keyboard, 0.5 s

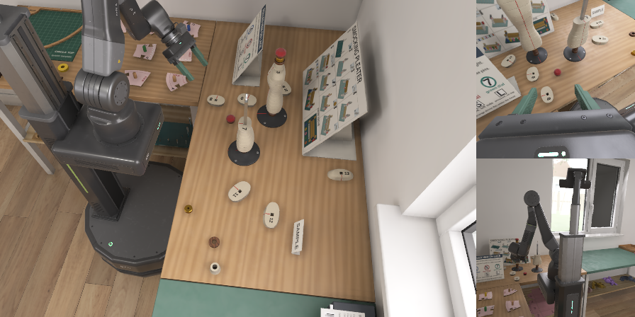R -131 910 953, 60 72 -36, -51 0 -86, 75. Base. Camera 1096, 1 84 54, 100 -1 0

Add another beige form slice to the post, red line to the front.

> s2 B -22 28 4.0
